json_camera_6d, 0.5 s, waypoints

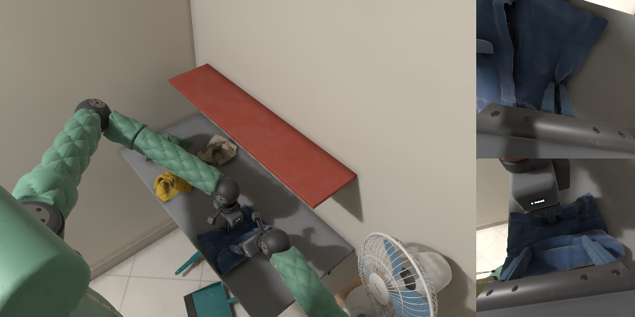R 25 281 1271, -42 14 90, 78 -45 43, 99. L -34 252 1347, 1 70 71, -62 -55 56, 7. Base. Camera 1164, 0 -69 -72
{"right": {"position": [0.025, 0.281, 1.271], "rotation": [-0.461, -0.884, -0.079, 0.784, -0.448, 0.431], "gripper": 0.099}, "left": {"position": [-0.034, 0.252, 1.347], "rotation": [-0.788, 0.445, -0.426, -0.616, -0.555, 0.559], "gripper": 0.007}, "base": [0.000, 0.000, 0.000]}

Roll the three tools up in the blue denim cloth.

{"right": {"position": [0.017, 0.281, 1.287], "rotation": [-0.461, -0.884, -0.079, 0.784, -0.448, 0.430], "gripper": 0.099}, "left": {"position": [-0.032, 0.245, 1.337], "rotation": [-0.789, 0.442, -0.427, -0.611, -0.479, 0.630], "gripper": 0.005}, "base": [0.000, 0.000, 0.000]}
